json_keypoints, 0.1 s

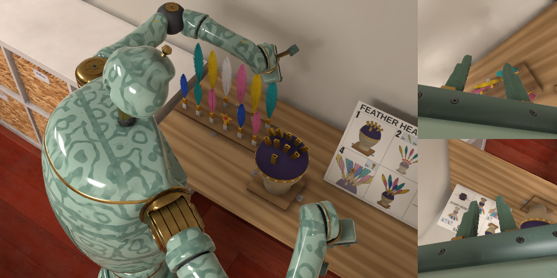R 400 -386 370, 45 2 -89, -78 49 -39, 28. L 613 224 310, 56 34 -75, -24 -80 -54, 50. Base. Camera -150 -782 1546, 28 55 -79, 89 -46 0
{"right": {"points": [345.6, -388.9, 477.3, 418.7, -398.0, 379.7, 381.5, -374.5, 361.3]}, "left": {"points": [546.4, 182.7, 400.8, 605.0, 195.9, 291.2, 621.9, 252.0, 329.3]}, "base": [0.0, 0.0, 0.000]}

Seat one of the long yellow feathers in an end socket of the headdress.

{"right": {"points": [354.7, -376.3, 453.2, 434.5, -378.2, 360.5, 395.5, -361.2, 338.9]}, "left": {"points": [530.7, 222.6, 402.1, 584.9, 231.4, 289.8, 610.8, 283.7, 328.2]}, "base": [0.1, -0.1, 0.000]}
